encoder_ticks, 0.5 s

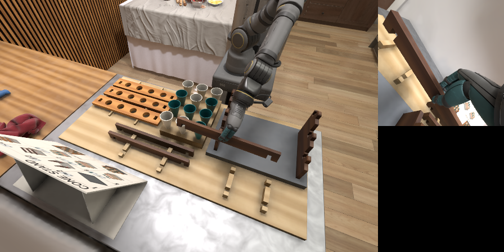R joints -64 33 -59 107 6 11 11, 575 64 150, 18 -26 -95, 98 0 19, 7, tips 12 30 105, 18 49 106, 3 49 106. Torso joints 515. Base. Camera 955 96 636, -59 -24 -77, -39 92 1
1323,2423,1373,3266,2120,2170,2172,7,12,30,105,18,49,106,3,49,106,515,0,0,2048

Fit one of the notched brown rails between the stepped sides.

975,2561,1162,3301,2199,2251,2317,0,13,48,99,17,41,103,4,41,102,515,0,0,2048
